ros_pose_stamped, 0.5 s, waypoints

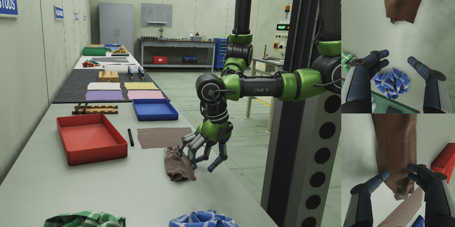R 320 -30 852, 61 -9 -78, 78 -11 62, 39, tips 0 -28 145, 12 28 147, -12 29 146. L 330 166 917, 31 0 -95, -95 0 -31, 40, tips 0 29 146, 12 -28 147, -12 -28 146. Base. Camera 609 937 1316, -21 -93 -29, -98 21 4
right_pose: {position: {x: 0.3201, y: -0.0304, z: 0.8519}, orientation: {x: 0.715, y: 0.618, z: 0.214, w: 0.249}}
right_gripper: {position: 0.0392}
right_thumb: {thumb_x: 0.0000, thumb_y: -0.0279, thumb_z: 0.1450}
right_index: {index_x: 0.0115, index_y: 0.0282, index_z: 0.1465}
right_middle: {middle_x: -0.0115, middle_y: 0.0286, middle_z: 0.1461}
left_pose: {position: {x: 0.3296, y: 0.1656, z: 0.9173}, orientation: {x: -0.698, y: 0.698, z: -0.111, w: 0.112}}
left_gripper: {position: 0.0400}
left_thumb: {thumb_x: 0.0000, thumb_y: 0.0295, thumb_z: 0.1457}
left_index: {index_x: 0.0115, index_y: -0.0277, index_z: 0.1469}
left_middle: {middle_x: -0.0115, middle_y: -0.0276, middle_z: 0.1463}
base: {forward: 0.0000, left: 0.0000, turn_left: 0.000}

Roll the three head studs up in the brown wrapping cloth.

right_pose: {position: {x: 0.2984, y: -0.0274, z: 0.8503}, orientation: {x: 0.714, y: 0.618, z: 0.214, w: 0.249}}
right_gripper: {position: 0.0459}
right_thumb: {thumb_x: 0.0000, thumb_y: -0.0351, thumb_z: 0.1470}
right_index: {index_x: 0.0115, index_y: 0.0279, index_z: 0.1466}
right_middle: {middle_x: -0.0115, middle_y: 0.0287, middle_z: 0.1461}
left_pose: {position: {x: 0.3298, y: 0.1656, z: 0.9173}, orientation: {x: -0.698, y: 0.698, z: -0.111, w: 0.112}}
left_gripper: {position: 0.0404}
left_thumb: {thumb_x: 0.0000, thumb_y: 0.0298, thumb_z: 0.1457}
left_index: {index_x: 0.0115, index_y: -0.0277, index_z: 0.1462}
left_middle: {middle_x: -0.0115, middle_y: -0.0280, middle_z: 0.1462}
base: {forward: 0.0000, left: 0.0001, turn_left: 0.000}
